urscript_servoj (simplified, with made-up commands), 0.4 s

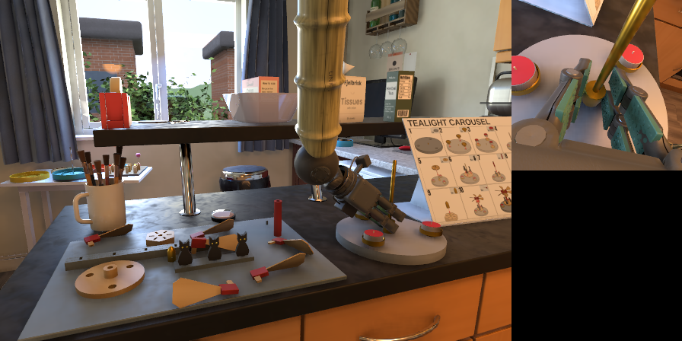R joints 127 9 -28 114 127 46 154, 458 -642 57, -55 -60 -58, -74 68 0, 25. Torso joints 710. Base. Camera 390 101 311, 47 -86 -21, -88 -48 0
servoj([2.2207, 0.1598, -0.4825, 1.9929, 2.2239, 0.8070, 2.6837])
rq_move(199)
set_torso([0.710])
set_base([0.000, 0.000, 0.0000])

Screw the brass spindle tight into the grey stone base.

servoj([2.2192, 0.3233, -0.4558, 1.7970, 2.5396, 1.1173, 2.6811])
rq_move(255)
